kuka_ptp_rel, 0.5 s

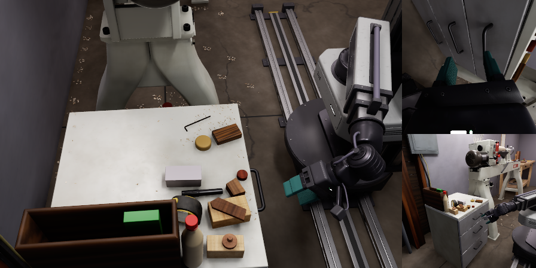R joints -69 24 24 -45 -76 -15, 345 416 558, 73 -2 -68, 68 0 73, 56. Torso joints 213. Base. Camera 621 879 1383, -5 -63 -77, -100 7 0

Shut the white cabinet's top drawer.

END
